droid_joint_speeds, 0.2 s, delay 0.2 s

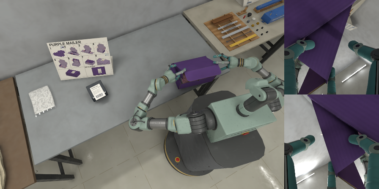R joints 21 57 -20 124 -93 47 38, 463 -159 949, 44 86 -25, -90 42 -14, 79, tips 0 -47 147, 42 24 147, -41 24 147. L joints 29 55 -30 126 -100 43 46, 465 121 949, 42 -87 -25, 91 40 14, 79, tips 0 47 146, 42 -23 147, -41 -24 147. Torso joints 281. Base. Camera -128 559 1978, 42 -11 -90, -26 -96 0

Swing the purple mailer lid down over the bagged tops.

[0.11, 0.02, 0.01, 0.03, -0.03, 0.06, 0.12, 0.46, 0.000, 0.000, 0.000, 0.000, 0.000, 0.000, 0.000, 0.000, 0.000, 0.12, 0.01, 0.02, 0.04, -0.03, 0.08, 0.12, 0.46, 0.000, 0.000, 0.000, 0.000, 0.000, 0.000, 0.000, 0.000, 0.000, -0.049, 0.000, 0.000, 0.00]
